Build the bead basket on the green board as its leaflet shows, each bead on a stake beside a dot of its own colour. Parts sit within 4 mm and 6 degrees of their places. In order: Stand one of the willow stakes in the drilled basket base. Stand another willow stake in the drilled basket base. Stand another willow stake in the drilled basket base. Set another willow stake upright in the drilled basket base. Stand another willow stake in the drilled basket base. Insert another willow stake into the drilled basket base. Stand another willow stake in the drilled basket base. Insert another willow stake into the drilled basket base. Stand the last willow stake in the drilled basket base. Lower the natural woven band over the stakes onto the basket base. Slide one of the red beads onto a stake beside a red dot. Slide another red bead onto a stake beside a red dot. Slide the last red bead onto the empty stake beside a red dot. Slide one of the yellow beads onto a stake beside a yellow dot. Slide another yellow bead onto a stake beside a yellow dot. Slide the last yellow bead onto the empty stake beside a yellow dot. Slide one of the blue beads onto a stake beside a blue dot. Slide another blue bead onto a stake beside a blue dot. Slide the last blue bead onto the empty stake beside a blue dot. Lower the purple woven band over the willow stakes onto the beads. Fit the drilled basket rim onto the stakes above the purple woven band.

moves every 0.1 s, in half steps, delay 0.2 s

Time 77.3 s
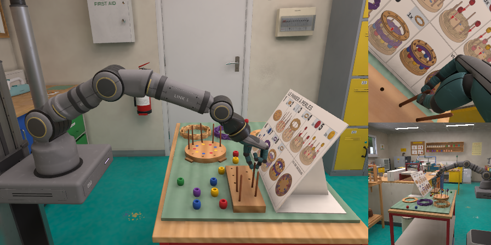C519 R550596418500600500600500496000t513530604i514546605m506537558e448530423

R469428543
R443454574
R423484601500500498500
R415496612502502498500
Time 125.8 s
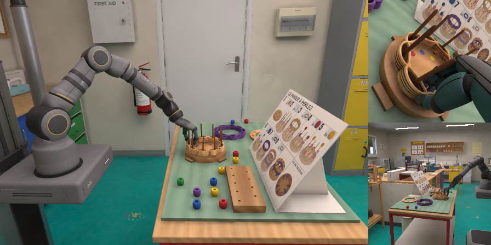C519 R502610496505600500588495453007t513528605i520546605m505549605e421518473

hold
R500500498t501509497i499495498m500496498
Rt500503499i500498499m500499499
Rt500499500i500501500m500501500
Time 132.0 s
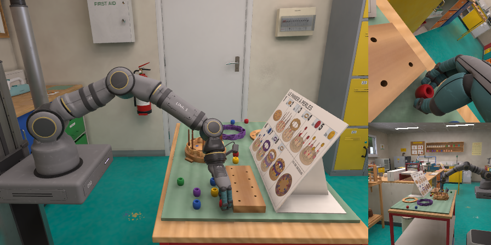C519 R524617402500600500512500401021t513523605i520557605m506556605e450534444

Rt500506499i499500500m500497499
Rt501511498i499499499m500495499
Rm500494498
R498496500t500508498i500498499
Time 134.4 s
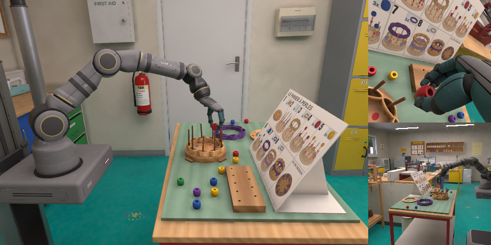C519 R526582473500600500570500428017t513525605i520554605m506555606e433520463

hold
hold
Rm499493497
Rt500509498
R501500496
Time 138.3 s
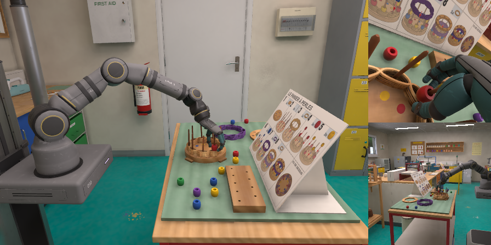C519 R526606475500600500571500429034t513516604i520562605m505563605e437528467

R500394498
R500382498
R500392498
R498422498
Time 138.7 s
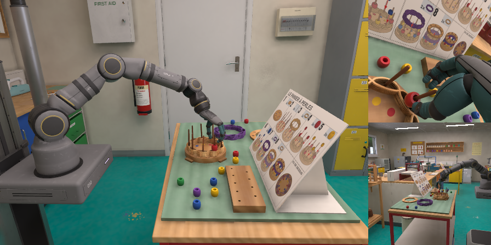C519 R526594475500600500571500429034t513516604i520562605m505563605e435525465

R500456498
hold
R500494498
hold
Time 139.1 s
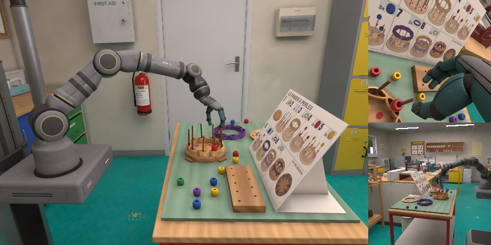C519 R526582475500600500571500429034t513516604i520562605m505563605e433520463

hold
B501502500
B502508500
B504517500
B505527500
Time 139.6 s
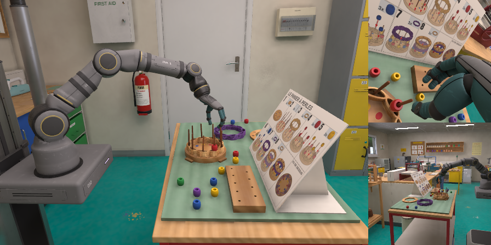C519 R526581475500600500571500429034t513516604i520562605m505563605e433520463

B508536500
B509544500
B511552500
B513559500
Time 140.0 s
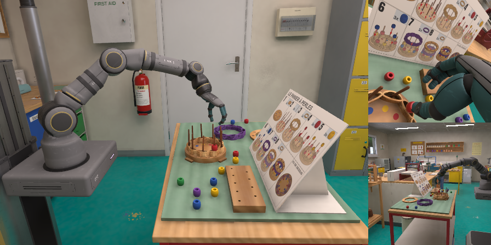C519 R529581486500600500571500429034t513516604i520562605m505563605e436520473

B514565501
B515569501
B515572500
B516574500
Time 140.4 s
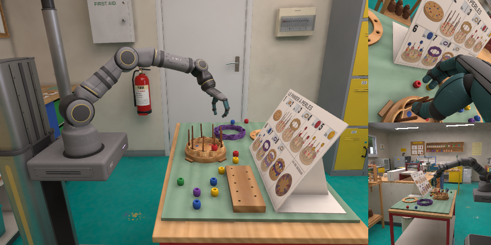C519 R536582510500600500571500429034t513516604i520562605m505563605e442520495

B516575500
B516574500
B516572500
B515569500
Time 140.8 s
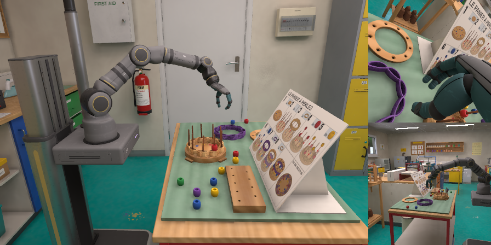C519 R544582539500600500571500429034t513516604i520562605m505563605e450520524

B514565500
B513559500
B511553501
B510545501
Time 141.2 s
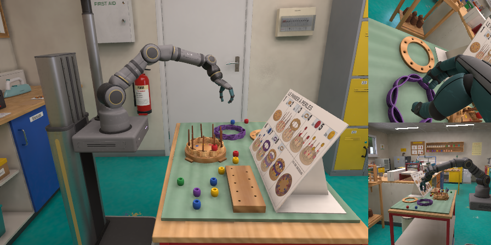C519 R551582565500600500571500429034t513516604i520562605m505563605e458520551

B508537500
B506527500
B504518500
hold
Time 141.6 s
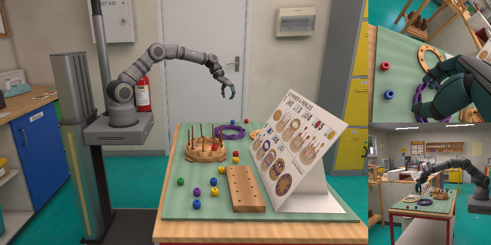C519 R556582583500600500571500429034t513516604i520562605m505563605e463520569

hold
hold
hold
hold
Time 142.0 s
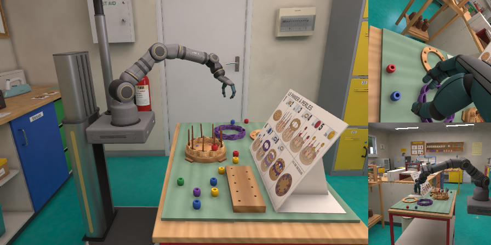C519 R557581585500600500571500429034t513516604i520562605m505563605e464520574

R511504496500492500500t500499500i500501500m500501500
R524510492500482500500
R539520487500468500500
R550526485500460500500
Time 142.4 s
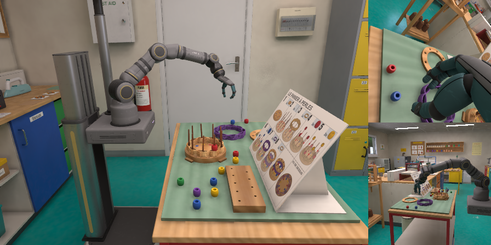C519 R557582585500600500572500431034t513516604i520563605m505563605e464520574

R556530485500454500500
R560530485500452500500
R560530485502450500500
R560530485502450498500
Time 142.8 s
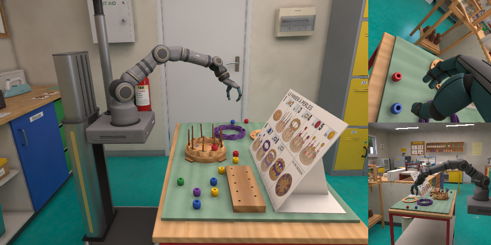C519 R565586583500600499585500448035t513516604i520563605m505563605e468522571

R560532485502452498500
R560538485500452498500
R556560485500456498500
R548584485500462498500
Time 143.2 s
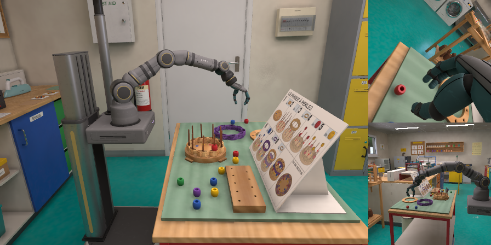C519 R575591582500600500596500473035t513516604i520563605m505563605e474527565

R533592488502474498500
R520582494502484500500
R507554497
hold
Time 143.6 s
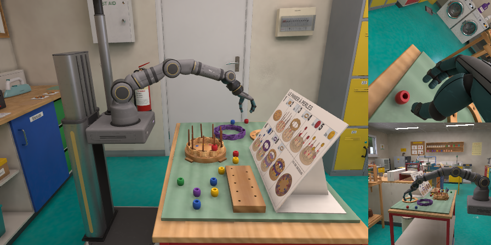C519 R582604580500600499600500493035t513516604i520563605m505563605e481538560

hold
hold
hold
hold
